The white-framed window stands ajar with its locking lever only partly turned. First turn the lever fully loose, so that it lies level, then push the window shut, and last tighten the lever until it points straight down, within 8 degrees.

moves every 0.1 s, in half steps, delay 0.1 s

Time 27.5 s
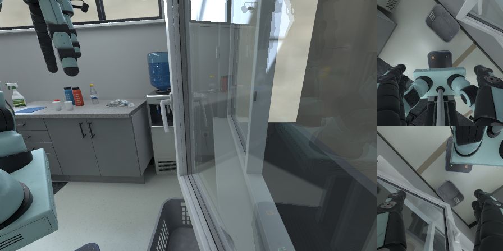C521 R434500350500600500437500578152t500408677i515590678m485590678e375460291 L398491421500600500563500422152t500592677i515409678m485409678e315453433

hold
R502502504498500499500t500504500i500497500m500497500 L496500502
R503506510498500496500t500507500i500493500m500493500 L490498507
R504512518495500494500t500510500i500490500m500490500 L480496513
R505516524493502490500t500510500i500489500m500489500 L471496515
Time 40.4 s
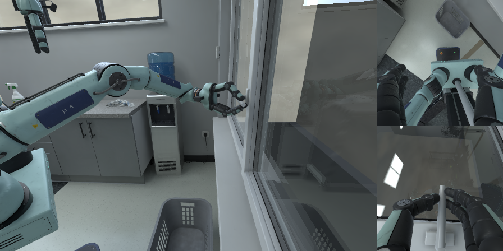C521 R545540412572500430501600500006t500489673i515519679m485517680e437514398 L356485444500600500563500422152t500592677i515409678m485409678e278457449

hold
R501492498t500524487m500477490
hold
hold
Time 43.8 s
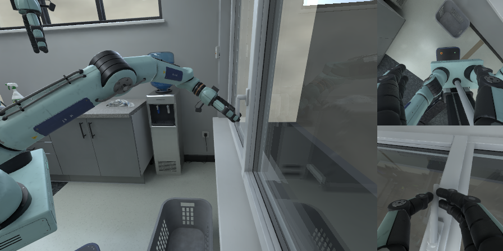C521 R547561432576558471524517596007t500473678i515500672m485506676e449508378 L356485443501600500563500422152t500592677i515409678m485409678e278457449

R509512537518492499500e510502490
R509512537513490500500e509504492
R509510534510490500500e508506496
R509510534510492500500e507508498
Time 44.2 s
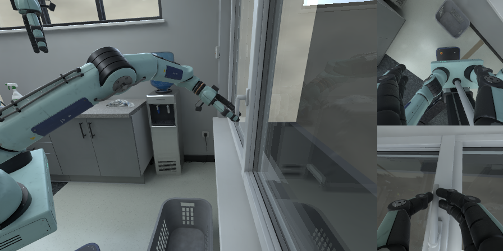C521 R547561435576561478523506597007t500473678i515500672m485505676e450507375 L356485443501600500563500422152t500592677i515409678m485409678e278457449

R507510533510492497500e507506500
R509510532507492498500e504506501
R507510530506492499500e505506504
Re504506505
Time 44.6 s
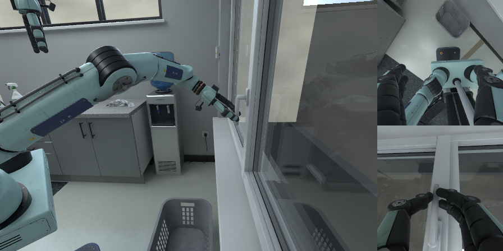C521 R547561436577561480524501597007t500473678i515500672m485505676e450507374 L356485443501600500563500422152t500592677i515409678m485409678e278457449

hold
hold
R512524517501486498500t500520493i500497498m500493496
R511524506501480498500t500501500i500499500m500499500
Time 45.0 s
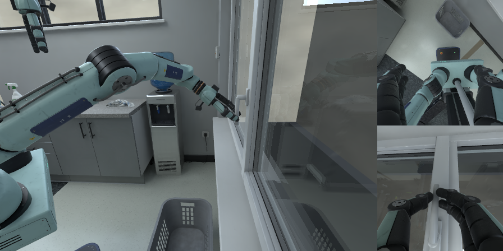C521 R547561436577561481523501597007t500473678i515500672m485505676e451506372 L356485443500600500563500422152t500592677i515409678m485409678e278457449

R510522497502480501500t500499500i500501500m500501500
R510522493502484501500m500501500
R504510491t500502499i500503500m500502500
R495500494t500502499i500502500m500502500
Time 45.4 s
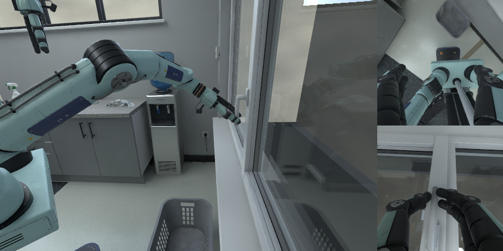C521 R548564436579561490512501599012t500469678i515501672m485506676e452503366 L357485444500600500563500422152t500592677i515409678m485409678e278457449

R486496495t500498499i500506501m500506500
R477496497t500494499i500519504m500515502
R462488501t500492499i500525505m500523502
R448482506t500491499i500525504m500524501
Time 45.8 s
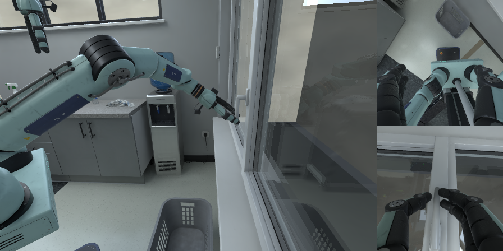C521 R544563434579561491512500599025t500466677i515512675m485516677e451499363 L357485443500600500563500422152t500592677i515409678m485409678e278457449

R430476510t500491500i500519503m500518501
R420474510t500490500i500515501m500513500
R420474512t500489500i500514501m500510501
R430478510t500490500i500512500m500510500
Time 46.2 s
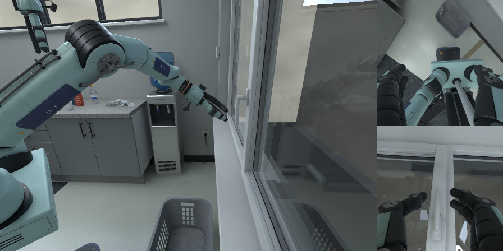C521 R529558436579561491511500599059t500455677i515536678m485538678e445490362 L357485444500600500563500422152t500592677i515409678m485409678e278457449

R450482507t500494500i500509500
R466488505t500498500
R483494502t500501500
Rt500502500
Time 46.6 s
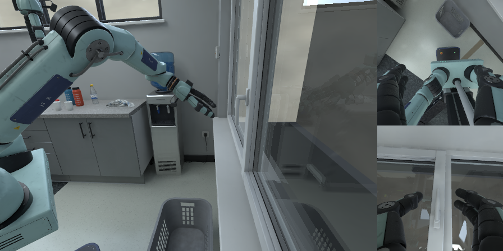C521 R519554438579561491511500599075t500448677i515546678m485546678e442487362 L357485444500600500563500422152t500592677i515409678m485409678e278457449

Rt500503500
Rt500503500
hold
hold
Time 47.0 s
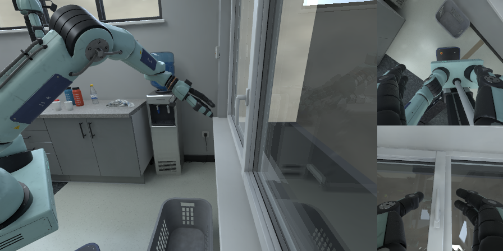C521 R519554438579561491511500599073t500451677i515546678m485546678e442487362 L357485444500600500563500422152t500592677i515409678m485409678e278457449

hold
hold
hold
hold
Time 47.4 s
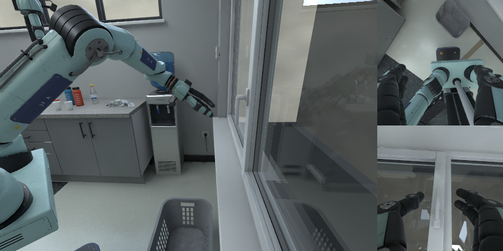C521 R519554438579561491511500599072t500451677i515546678m485546678e442487362 L357485444500600500563500422152t500592677i515409678m485409678e278457449

hold
hold
hold
hold
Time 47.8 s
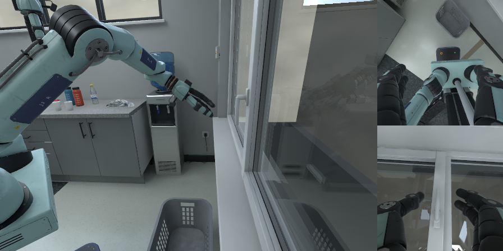C521 R519554438579561491511500599072t500451677i515546678m485546678e442487362 L357485444500600500563500422152t500592677i515409678m485409678e278457449

done
